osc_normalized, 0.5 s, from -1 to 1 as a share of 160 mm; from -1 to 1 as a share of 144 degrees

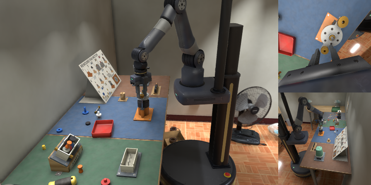R 396 255 150, 0 0 -100, -81 -59 0, 34. Base. Camera 409 1403 668, 0 -92 -40, -100 2 -5

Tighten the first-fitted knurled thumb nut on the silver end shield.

[-0.005, -0.033, 0.188, 0.000, 0.000, 0.050, 0.32, 0.000, 0.000, 0.000]
